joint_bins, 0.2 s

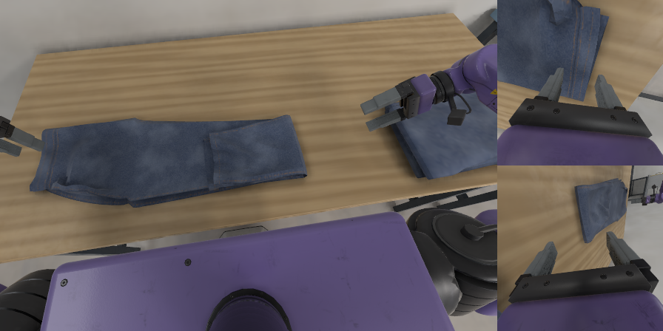R joints 63 100 109 105 -3 -97 26, 385 -365 923, 0 81 -58, 0 58 81, 94. L joints 123 83 54 83 -43 -107 32, 461 540 870, 0 -15 -99, 0 99 -15, 61. Torso joints 654. Base. Head -9 66. Camera 109 -9 1347, 40 -6 -91, -15 -99 0

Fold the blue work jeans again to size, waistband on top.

128 128 128 128 128 128 128 255 128 132 127 134 123 130 129 178 128 128 128 128 128 128
